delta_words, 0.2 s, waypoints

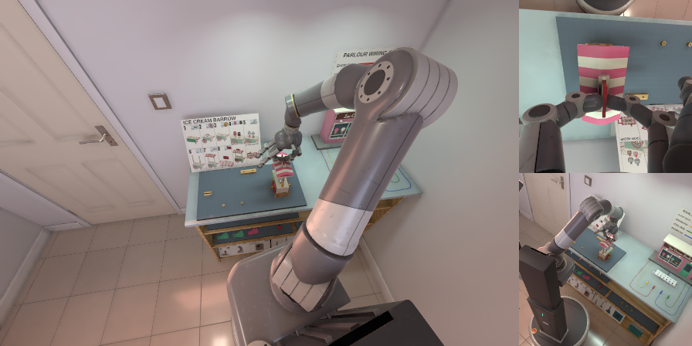R 106 650 589, -9 100 -2, -99 -10 -14, 2, tips 0 -15 158, 30 110 168, 0 10 160, -30 111 168. Base. Head -21 52. Camera 882, 0 78 62, 100 0 0

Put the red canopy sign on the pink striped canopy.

R up 1 open 2t500498500i500500500m500502500 B500500500 E500500
